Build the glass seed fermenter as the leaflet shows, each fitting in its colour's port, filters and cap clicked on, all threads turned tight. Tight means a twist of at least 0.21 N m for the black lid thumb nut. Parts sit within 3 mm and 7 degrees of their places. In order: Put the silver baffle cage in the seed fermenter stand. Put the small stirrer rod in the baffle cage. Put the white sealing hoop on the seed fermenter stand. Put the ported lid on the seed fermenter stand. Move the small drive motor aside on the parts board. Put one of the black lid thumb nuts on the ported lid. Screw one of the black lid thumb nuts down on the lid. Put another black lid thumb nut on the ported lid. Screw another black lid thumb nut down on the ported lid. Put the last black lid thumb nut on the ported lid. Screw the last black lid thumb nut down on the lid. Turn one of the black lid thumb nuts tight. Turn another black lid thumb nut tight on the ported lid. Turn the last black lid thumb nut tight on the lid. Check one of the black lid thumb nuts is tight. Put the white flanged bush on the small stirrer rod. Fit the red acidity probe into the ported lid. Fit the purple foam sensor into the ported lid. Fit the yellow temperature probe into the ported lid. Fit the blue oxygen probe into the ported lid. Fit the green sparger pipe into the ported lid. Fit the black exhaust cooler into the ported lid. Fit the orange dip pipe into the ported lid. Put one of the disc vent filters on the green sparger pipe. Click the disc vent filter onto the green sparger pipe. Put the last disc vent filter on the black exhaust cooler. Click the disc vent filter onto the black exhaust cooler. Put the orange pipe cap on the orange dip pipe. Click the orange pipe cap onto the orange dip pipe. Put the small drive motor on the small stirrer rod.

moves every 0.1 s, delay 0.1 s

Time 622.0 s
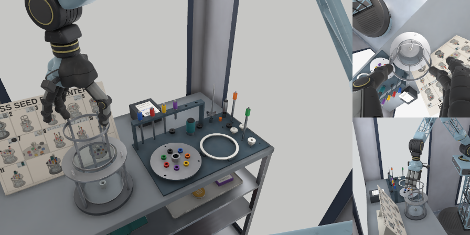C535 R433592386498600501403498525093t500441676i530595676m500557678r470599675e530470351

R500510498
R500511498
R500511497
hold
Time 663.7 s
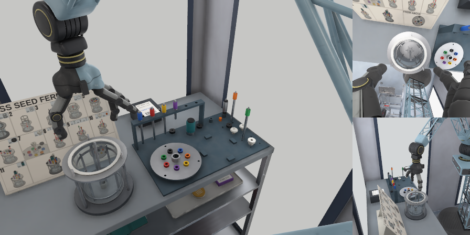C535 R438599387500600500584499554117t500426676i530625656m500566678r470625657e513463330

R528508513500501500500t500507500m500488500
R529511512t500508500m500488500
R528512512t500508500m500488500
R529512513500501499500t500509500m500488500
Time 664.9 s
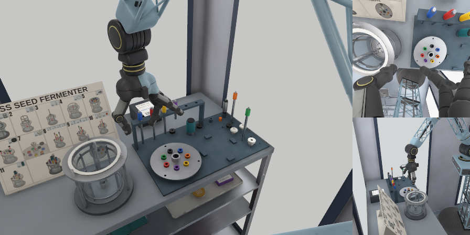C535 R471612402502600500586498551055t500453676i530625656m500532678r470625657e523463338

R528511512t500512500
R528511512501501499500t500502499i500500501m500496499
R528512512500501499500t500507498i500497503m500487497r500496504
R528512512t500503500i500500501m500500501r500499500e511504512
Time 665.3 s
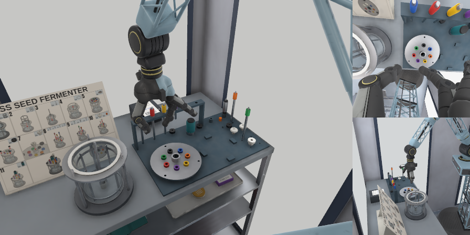C535 R482617407502600501586497550042t500463676i530625656m500529678r470625657e527464341

R528512513500501500500t500505500m500503501r500500499e512504513
R527514512501501499500t500500501m500505501r500502498e509506513
R523518510t500502500m500503500e505508513
R515524507
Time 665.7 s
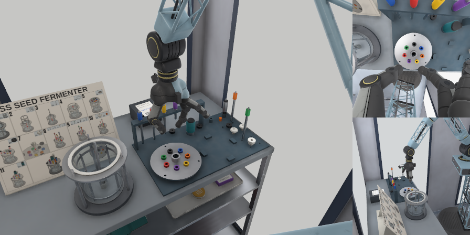C535 R494623413503600502587497549038t500466676i530625657m500528678r470625656e531467348

R510529504500501500500t500502500
R504531502
R501530500
R500528499
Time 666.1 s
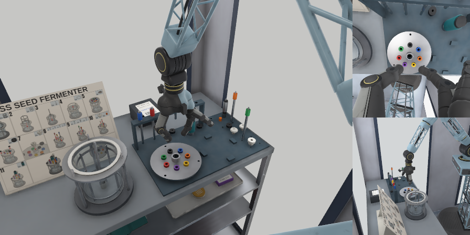C535 R497635414503600501588497548038t500468676i530625657m500529678r470625657e529473355

R500527499
R500523499
R500518500
R500513500
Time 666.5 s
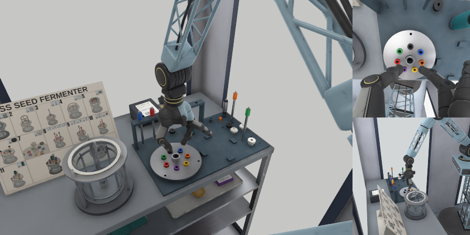C535 R496645414503600501588497548037t500468676i530625657m500529678r470625657e525479359

R500508500
R500505500
hold
hold
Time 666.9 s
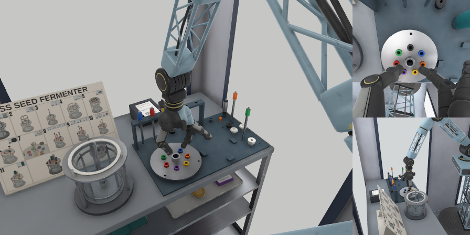C535 R496648414503600502588497548037t500468676i530625657m500529678r470625657e524481360

R500500500
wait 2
R499509500
R498517500
R498520500
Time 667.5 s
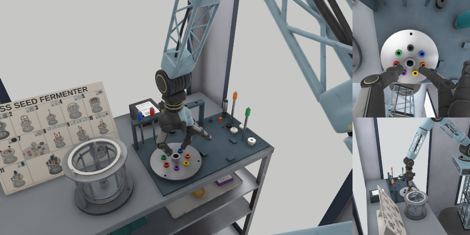C535 R496650414503600501587497548037t500468676i530625657m500529678r470625657e524481361

R498514500
R500510499
R500507500
R500505501
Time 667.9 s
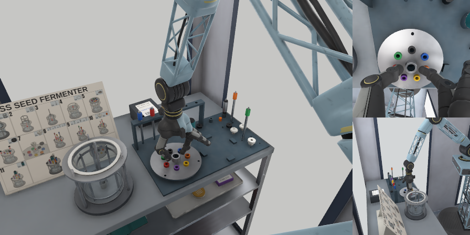C535 R496656414503600502587497548037t500468676i530625657m500529678r470625657e522486364

R500503500
hold
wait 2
R501501500t500503500m500497500
R501502500t500504500m500495500
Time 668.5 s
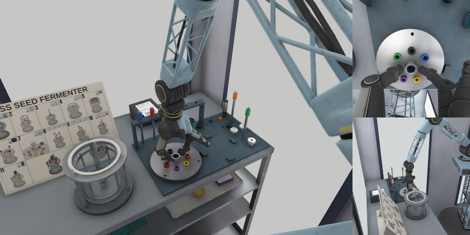C535 R496657414503600502588497548037t500469676i530625657m500529678r470625657e521487364

R500503500t500504500
R500502500t500499500m500495500
R500502500t500501500m500498500
R501503500t500503499i500496503m500494498r500496503
R500504500t500505499i500493506m500493498r500493506
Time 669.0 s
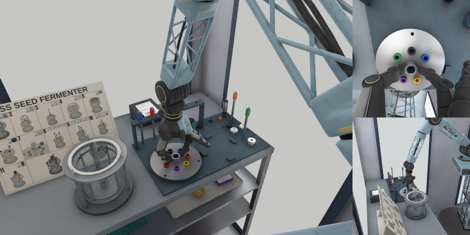C535 R496658414503600502588497548031t500471676i530625657m500525678r470625657e521487365

R500504500i500493506r500493506
Ri500492506r500492506
Ri500492506r500492506
Ri500492506r500492506
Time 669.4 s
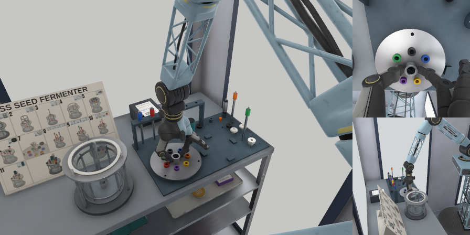C535 R496658414503600502588497548029t500472675i530617663m500525678r470618663e521488365

Ri500492505r500492505
Ri500492505r500492505
Rr500492505
Rt500507498i500495502m500489496r500495503
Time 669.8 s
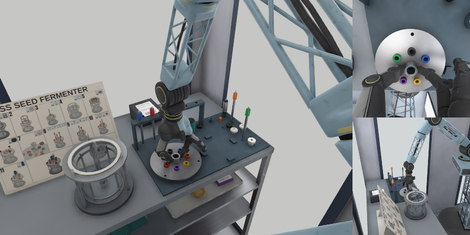C535 R496658414503600502588497548029t500472675i530607670m500525678r470608669e521488365

Rt500518494i500499500m500473489r500499500
Rt500530488i500499500m500456477r500499500
Rt500534484i500497502m500451471r500497501
Rt500534484i500494503m500450471r500495503
Rt500534484i500493504m500450470r500494503
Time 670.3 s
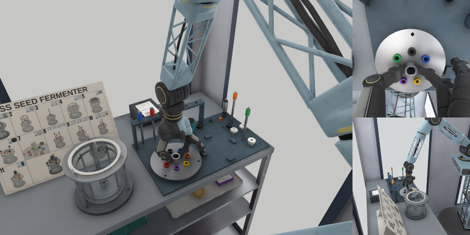C535 R495658414503600502587497548026t500474675i530602672m500524677r470602672e521488365

Rr500495503
Ri500496502r500496502
hold
hold
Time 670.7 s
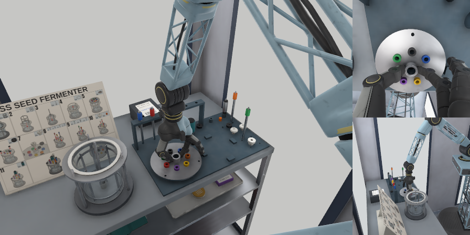C535 R495658414503600502587497548026t500474675i530596676m500524677r470596676e521488365

R501498500
R501495500
R501492500
R500489500
R500487500
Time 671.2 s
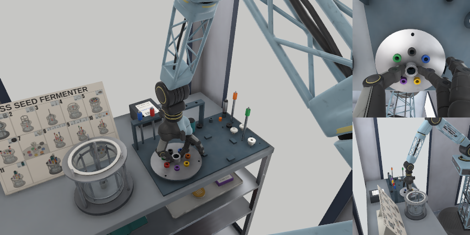C535 R496658414503600501587497548026t500474675i530595676m500524677r470596676e521487365

R500487500
R500486500
R500488500
R500491500e504498500
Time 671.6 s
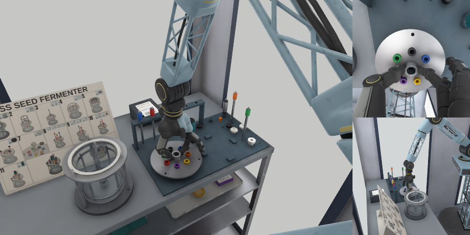C535 R496655414503600502587497548026t500474675i530595676m500524677r470596676e522485363

Re504500502
Re503500502
Re503500502
Re503500502
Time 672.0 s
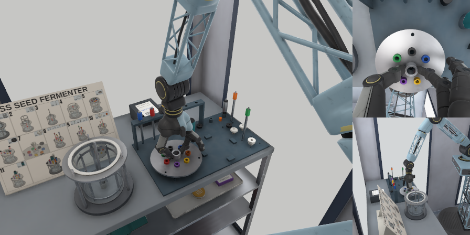C535 R496654414503600502587497548026t500474675i530595676m500524677r470596676e522485363

Re503500502
R500494500e503500501
R500492500e504498500
R500489500e504496498
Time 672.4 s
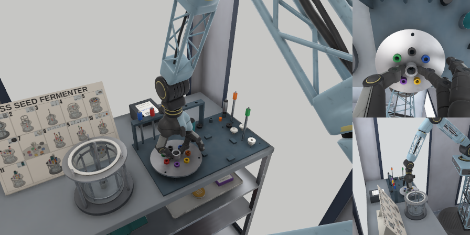C535 R496654414503600502587497548026t500474675i530595676m500524677r470596676e523484363

R500483499
R500477499
R500469499
R500462499
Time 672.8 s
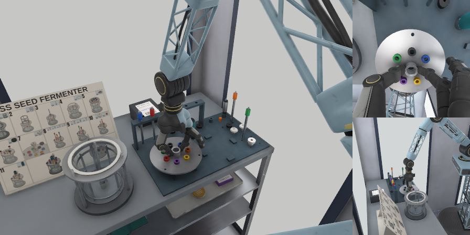C535 R496648414503600502587497548026t500474675i530595676m500524677r470596676e525480360

R498454498
R496450497
R490449494
R483451490
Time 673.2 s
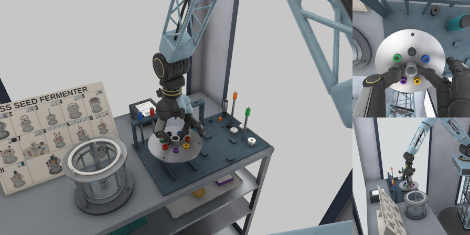C535 R495634414503600502588497548026t500474675i530595676m500524677r470596676e528472353

R474455485e501481475
R468460481
R462467478
R458472475
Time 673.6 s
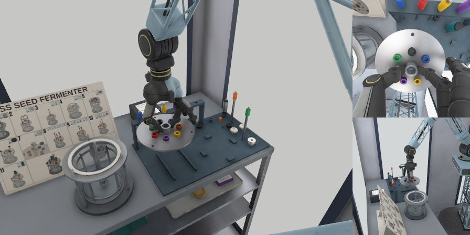C535 R484615407503600502588497548026t500474675i530595676m500524677r470596676e527462340

R454476473
R454478473
R454479473
R454479473
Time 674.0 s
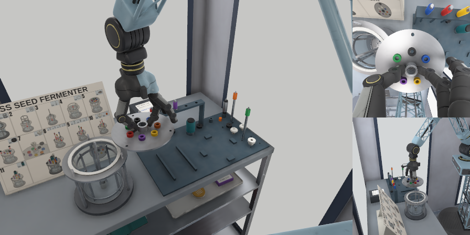C535 R468608398503600502588496548026t500474675i530595676m500524677r470596676e522460334

R454479473
R456480474500501500500
R461484477
R467490480
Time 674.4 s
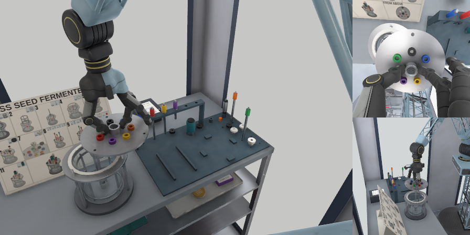C535 R449602387503600502588496548026t500474675i530595676m500524677r470596676e515460327

R475497485e489506500
R482503489
R489507493
R495508496
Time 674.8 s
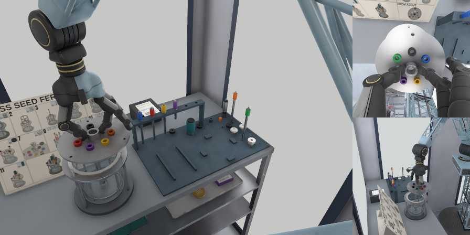C535 R438602380504600502588496547026t500474675i530595676m500524677r470596676e510462326

R499505498
R501502500
hold
R501497499
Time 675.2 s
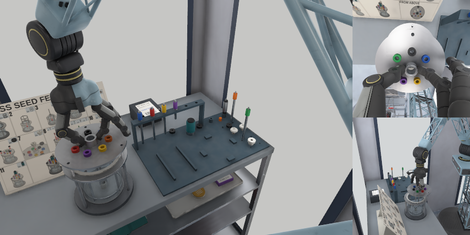C535 R436606379503600502588496547026t500474675i530595676m500524677r470596676e507464327

hold
hold
hold
hold
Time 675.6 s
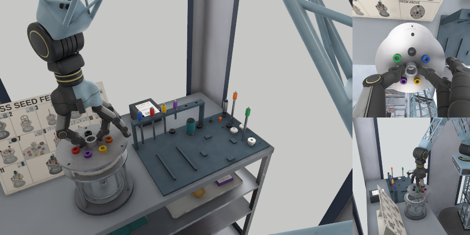C535 R436606379503600502588496547026t500474675i530595676m500524677r470596676e507464327

hold
R501494500
hold
R501494499
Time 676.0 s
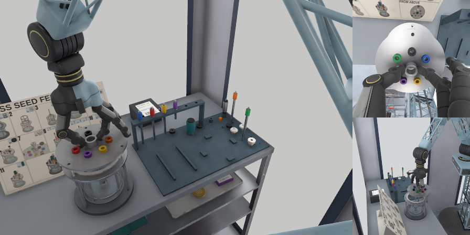C535 R436606379503600502588496547026t500474675i530595676m500524677r470596676e508464327

hold
hold
hold
R499496505
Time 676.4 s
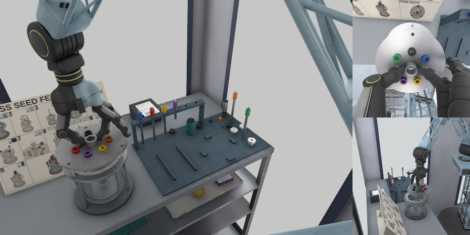C535 R436606379503600502588496547026t500474675i530595676m500524677r470596676e508464327

R498496510
R497497515
R496499514
R497503510
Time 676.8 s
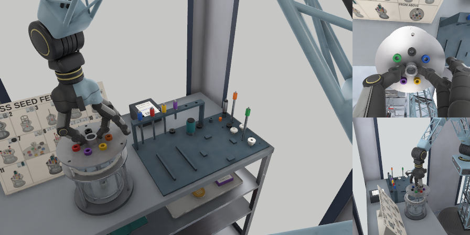C535 R435606382503600502588496547026t500474675i530595676m500524677r470596676e507465329

R498507505
R499508502
R499507500
R499506497
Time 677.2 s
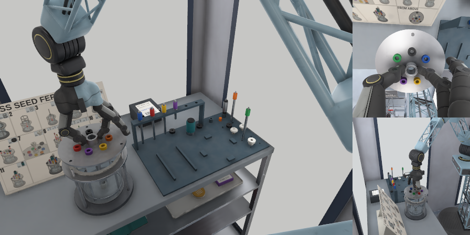C535 R434610386503600502588496547026t500474675i530595676m500524677r470596676e504469331

R498505497
R498503498
R500502499
R501501499
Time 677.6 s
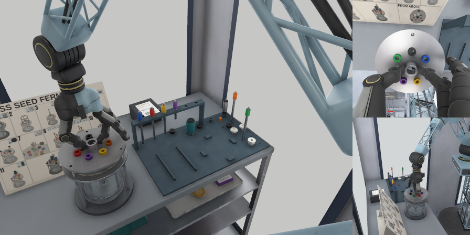C535 R433615385503600502588496547026t500474675i530595676m500524677r470596676e502471332

R501500499
R500501500
R501502500
R501503500
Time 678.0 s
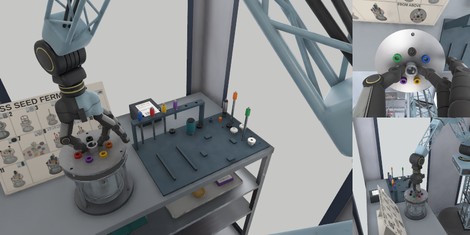C535 R433617385503600502588496547026t500474675i530595676m500524677r470596676e501472333

R501503499
R500503499
R501502499
R501500500
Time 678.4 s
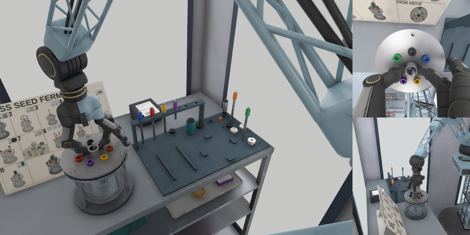C535 R433620385503600502588496547026t500474675i530595676m500524677r470596676e500473334

hold
hold
hold
R501501499t500517494m500472488
Rt500499500m500499500
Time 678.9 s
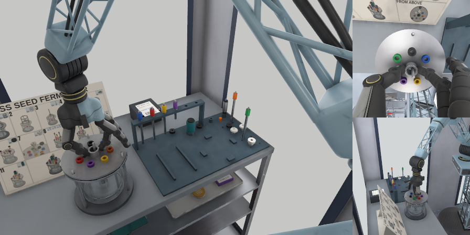C535 R433622385503600502588496547026t500474675i530595676m500524677r470596676e499474334

Rm500500501
Rm500501500
Rt500499500
Rm500500499
Rt500497500m500502499
Rt500497500
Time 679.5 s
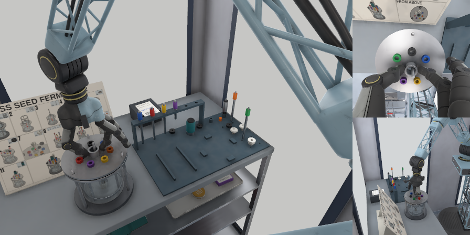C535 R433622385503600502588497547031t500472675i530595676m500526678r470596676e499474334

Rt500497500
Rt500497500
R500499499t500496500
R500497499
R500495499t500496501m500500501
R499492499
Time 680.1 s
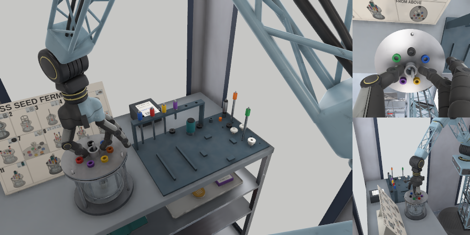C535 R434622385503600502588496547034t500471674i530595676m500528677r470596676e499474334

R499491499
R500492500
R501495501t500500501i500510495m500501500r500510495
R500496501i500517491r500519489
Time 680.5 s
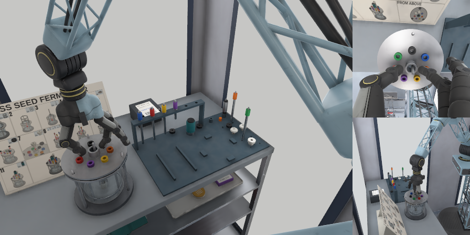C535 R433619385503600502588496547037t500468675i530595676m500528678r470596676e500472333

Ri500517490m500502500r500520488
Ri500516489r500517488
Ri500514489r500512491
Ri500511491r500509493
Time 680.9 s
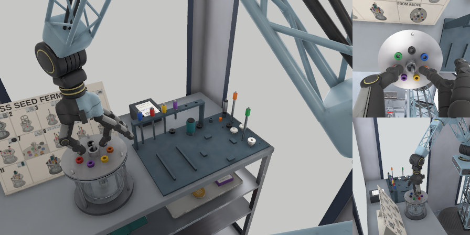C535 R433618385503600502588496547038t500468676i530615665m500530678r470617663e501472333

Ri500507494
Ri500504497r500502498
hold
hold
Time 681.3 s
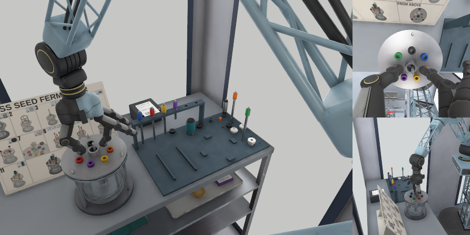C535 R433618385503600502588496547039t500468676i530624657m500530678r470624657e501472333

Rr500501499
hold
hold
R500485500t500496500m500504500
R502470501t500494500m500506500
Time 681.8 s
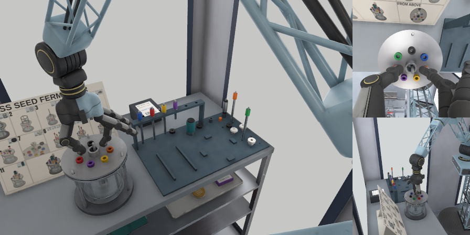C535 R433618385503600502588496547039t500468676i530625657m500530678r470625657e501472333

R509463507501501501500t500494500
R519471514502501501500e522484496
R531489524503501501500
R539505531504502502500
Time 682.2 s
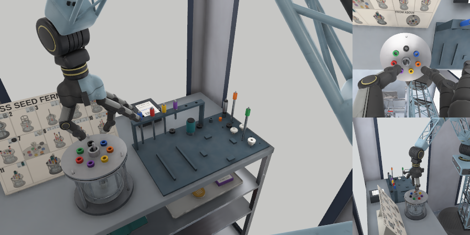C535 R438605389502600504588496546050t500462676i530625657m500536678r470625657e507466330

R544513534505503502500
R544513534505503502500
R544513534505502502500
R544514534505502503500
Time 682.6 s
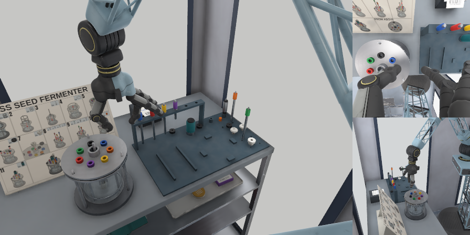C535 R457610404499599511590496543051t500462676i530625657m500536678r470625657e516464335

R544514534505503502500
R544514533505503502500
R543514533506502502500
R544513534506502502500e520504517
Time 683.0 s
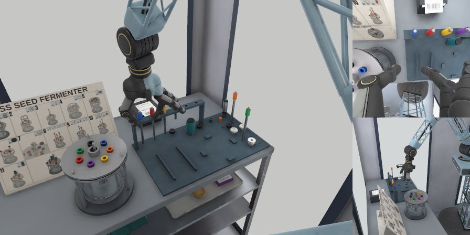C535 R473616417496599517592497540051t500462676i530625657m500536678r470625657e521464339

R544513534506503502500
R544513534505503502500
R543514533505503502500
R544514534505503502500
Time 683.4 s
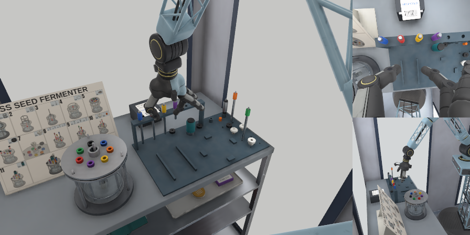C535 R490621431494597524593497537051t500462676i530625657m500536678r470625657e528467347

R544514534506502502500
R543514534506502502500
R537519532505502502500
R530525530504502501500
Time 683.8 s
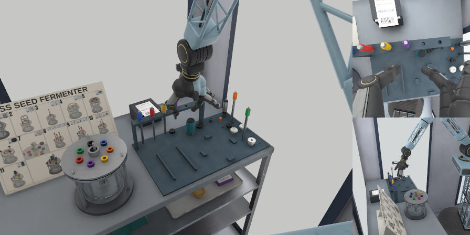C535 R507627445492595531594497533051t500462676i530625657m500536678r470625657e537471355

R518531523503501501500
R506532517
R500526510501501500500
R498518506
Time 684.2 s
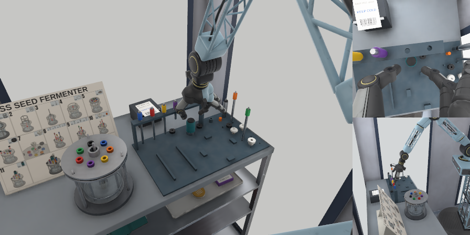C535 R514640455491594534595497532051t500462676i530625657m500536678r470625657e540482367

R498510503
R499507502
R500504502
R499503501
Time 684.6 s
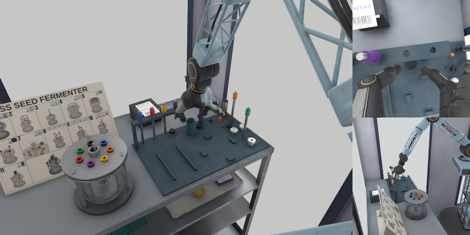C535 R513644456492594534595497532051t500462676i530625657m500536678r470625657e538484369

hold
hold
hold
R500507503
R499514506
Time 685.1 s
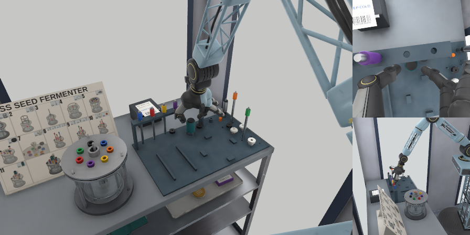C535 R513645457492594534595497532051t500462676i530625657m500536678r470625657e538486370

R499517507
R499513504
R499508502
R499506502
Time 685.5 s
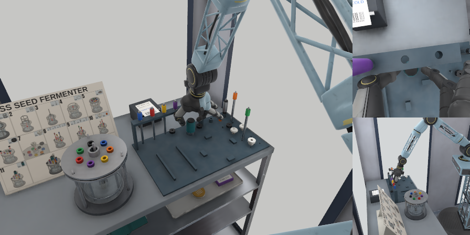C535 R512650459492594534595497532051t500462676i530625657m500536678r470625657e537490373

R499504502
R500502501
hold
hold
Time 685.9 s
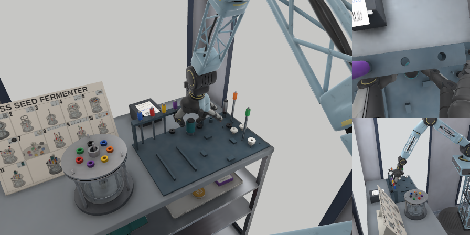C535 R512652459492594534595497532051t500462676i530625657m500536678r470625657e536491374

hold
Rt500503500m500497500
Rt500505500m500495500
hold
Rt500505500m500495500
